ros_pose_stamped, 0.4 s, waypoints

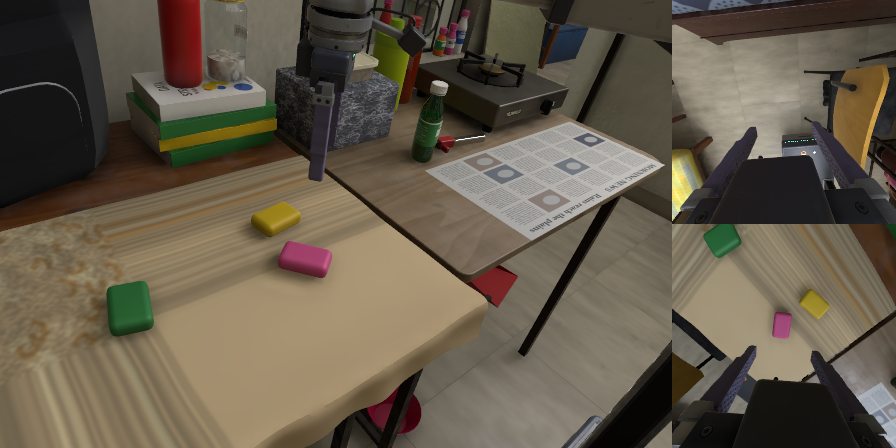R 408 -614 971, -1 0 -100, -74 -68 1, 80. L 793 169 971, 0 0 -100, 0 -100 0, 80. Camera 753 -209 1259, -55 -58 -60, -78 61 13
right_pose: {position: {x: 0.4076, y: -0.6145, z: 0.9714}, orientation: {x: 0.916, y: -0.402, z: -0.004, w: 0.002}}
right_gripper: {position: 0.0800}
left_pose: {position: {x: 0.7931, y: 0.1694, z: 0.9715}, orientation: {x: -1.000, y: 0.000, z: 0.000, w: 0.001}}
left_gripper: {position: 0.0800}

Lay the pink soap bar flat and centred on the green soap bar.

right_pose: {position: {x: 0.4166, y: -0.6131, z: 0.9711}, orientation: {x: 0.907, y: -0.421, z: 0.000, w: 0.002}}
left_pose: {position: {x: 0.7927, y: 0.1695, z: 0.9720}, orientation: {x: -1.000, y: 0.000, z: 0.000, w: 0.000}}
